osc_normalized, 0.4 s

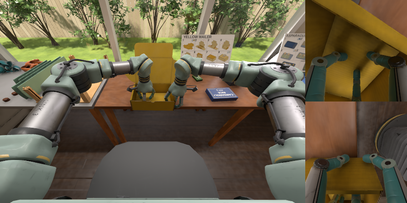R 523 -126 775, 0 7 -100, -85 52 3, 36, tips 0 -26 146, 22 13 146, -22 13 146. L 567 45 761, 1 1 -100, 54 84 1, 48, tips 0 35 146, 26 -15 144, -28 -14 145. Base. Head 0 46. Camera 103 -1 1224, 69 0 -72, 0 -100 0

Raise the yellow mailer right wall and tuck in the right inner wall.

[0.081, -0.006, 0.428, -0.118, 0.007, 0.007, 0.61, 0.000, 0.023, 0.001, -0.025, -0.014, 0.000, 0.018, -0.012, 0.000, 0.000, 0.000, 0.000, 0.000, 0.000, 0.000, 0.18, 0.000, 0.000, 0.000, 0.000, 0.000, 0.000, 0.000, 0.000, 0.000, 0.000, 0.000, 0.000, 0.000, 0.000]
